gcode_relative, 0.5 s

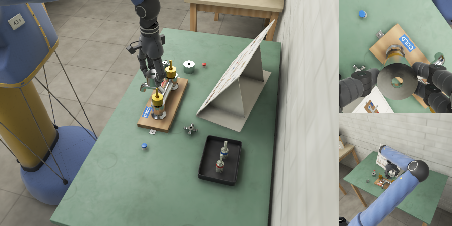R 737 -178 223, 0 0 -100, -64 77 0, 43, tips 0 -33 176, 15 33 178, -15 33 177. Base. Camera 977 -977 894, -16 67 -72, 98 20 -3

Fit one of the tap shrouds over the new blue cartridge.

G91 G1 X5.4 Y3.6 Z-10.8 A0.0 B0.0 C0.0 S28.5
